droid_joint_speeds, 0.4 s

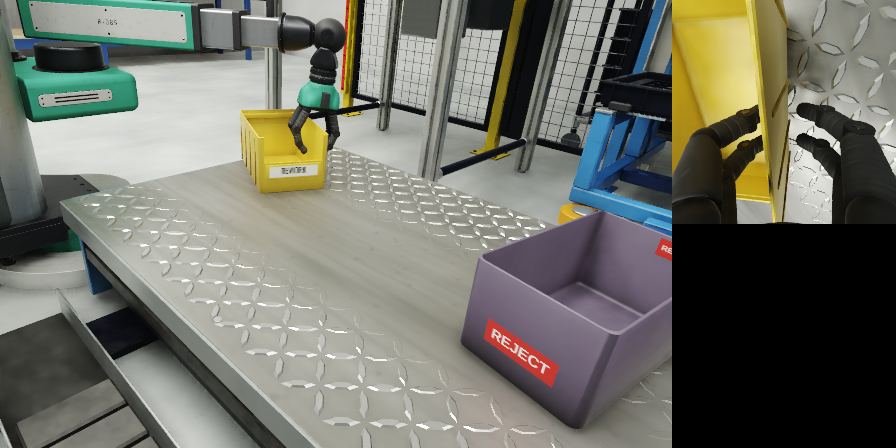R joints 52 65 65 -3 -97 -26, 399 -466 63, -11 6 -99, 89 -43 -13, 26, tips 18 -22 146, 18 21 147, -18 21 147, -18 -23 146. Torso joints 227. Camera -327 -1250 393, 65 62 -45, 71 -70 6

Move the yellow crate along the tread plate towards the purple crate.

[0.00, 0.000, 0.000, 0.00, 0.00, 0.00, 0.90, 0.000, 0.012, 0.000, 0.000, -0.014, 0.000, 0.000, -0.014, 0.000, 0.000, 0.011, 0.000, 0.000]
